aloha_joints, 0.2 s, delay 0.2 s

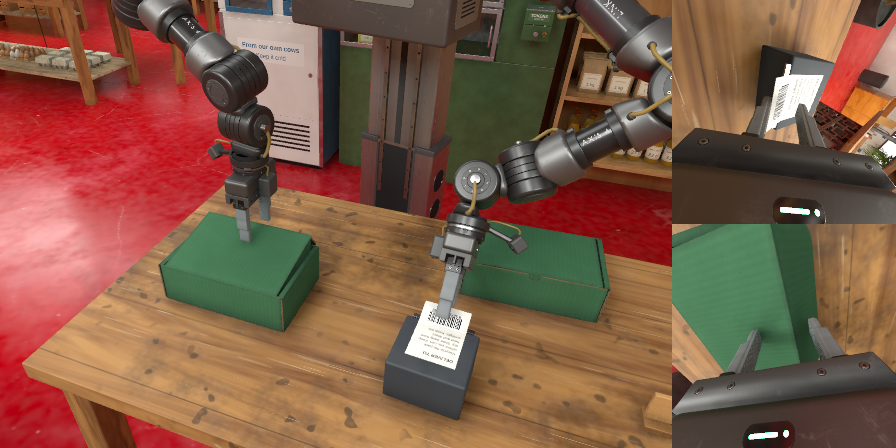R joints 80 2 -118 92 -62 -11 77, 438 -42 111, 0 0 -100, -98 -21 -1, 66. L joints 46 59 -108 117 18 -63 1, 438 353 95, 63 11 -77, 76 13 64, 35. Torso joints 905. Base. Camera 1038 535 665, -69 -45 -56, -55 83 1
[0.803, 1.028, -1.891, 2.038, 0.314, -1.101, 0.026, 0.32, 1.390, 0.039, -2.058, 1.601, -1.080, -0.200, 1.342, 0.60, 0.905, 0.000, 0.000, 0.000]

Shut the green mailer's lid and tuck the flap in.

[0.816, 1.035, -1.869, 2.041, 0.243, -1.101, 0.074, 0.00, 1.337, 0.028, -2.083, 1.516, -1.041, -0.207, 1.278, 0.60, 0.905, 0.000, 0.000, 0.000]
